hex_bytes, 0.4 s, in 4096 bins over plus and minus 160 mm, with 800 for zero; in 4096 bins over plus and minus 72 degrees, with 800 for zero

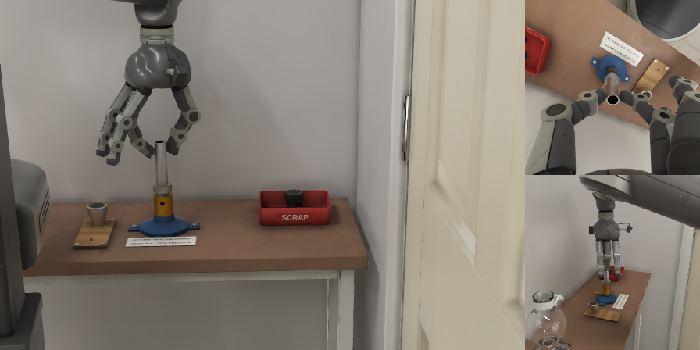R -185 411 1465, -2 100 -1, -89 -2 -45, 20, tips 0 -23 175, 30 95 176, 0 21 178, -30 95 176. Camera 570, 0 31 95, 100 1 0

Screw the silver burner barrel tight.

80280280280180179CCDA8007E181180093B744800818805800939745
